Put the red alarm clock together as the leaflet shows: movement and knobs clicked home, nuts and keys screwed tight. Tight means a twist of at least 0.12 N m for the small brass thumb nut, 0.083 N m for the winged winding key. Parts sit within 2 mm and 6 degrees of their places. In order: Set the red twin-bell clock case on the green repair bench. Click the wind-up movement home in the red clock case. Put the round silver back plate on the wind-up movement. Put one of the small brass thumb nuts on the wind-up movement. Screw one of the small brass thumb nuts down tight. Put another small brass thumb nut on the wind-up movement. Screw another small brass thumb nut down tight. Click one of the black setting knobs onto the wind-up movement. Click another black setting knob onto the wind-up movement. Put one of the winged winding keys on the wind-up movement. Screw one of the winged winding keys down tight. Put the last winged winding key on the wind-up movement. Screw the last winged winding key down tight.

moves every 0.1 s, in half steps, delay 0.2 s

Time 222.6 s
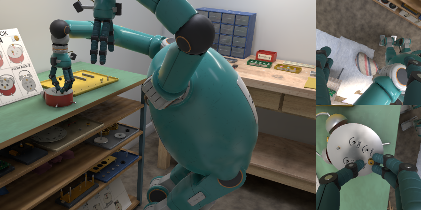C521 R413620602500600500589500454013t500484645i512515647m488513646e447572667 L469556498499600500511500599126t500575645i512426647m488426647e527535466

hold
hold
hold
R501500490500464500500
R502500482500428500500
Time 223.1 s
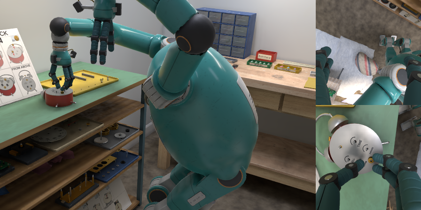C521 R413619602500600500589500454014t500484645i512515647m488515647e447571667 L469556498499600500511500599126t500575645i512426647m488426647e527535466

R503500478500418498500
R503502480500428498500
R502502488500454500500
hold
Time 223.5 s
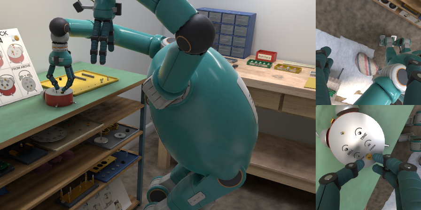C521 R414619597501600500600499506014t500484645i512515647m488515647e446573663 L469556498499600500511500599126t500575645i512426647m488426647e527535466

hold
hold
R501502508e503494508
R502504514
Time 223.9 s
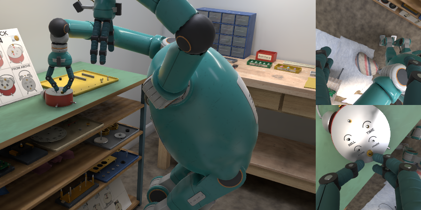C521 R414619597500600500599500513014t500484645i512515647m488515647e446573663 L469556498499600500511500599126t500575645i512426647m488426647e527535466

R500508512
R499512504
R500512500
R500510500
